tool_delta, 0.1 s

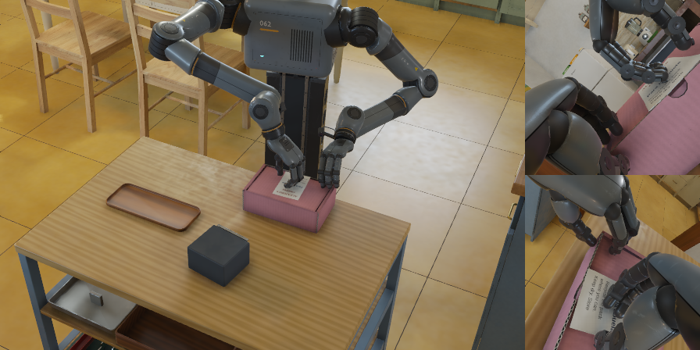R 90 1185 1569, -12 99 9, 80 15 -59, 26, tips 17 26 124, 25 68 125, 6 67 125, -14 68 121. L 208 1201 1556, -8 80 -60, 41 58 71, 22, tips 16 -27 123, 25 -65 124, 6 -65 124, -14 -60 121. Base. Camera 1278, 1 60 80, 100 -2 0

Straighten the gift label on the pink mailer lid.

R513508504501501500501t500501500i500501500m500501501r500500500 L501502508498500500485t501495499i500503500m500501500r500500500 B500500500
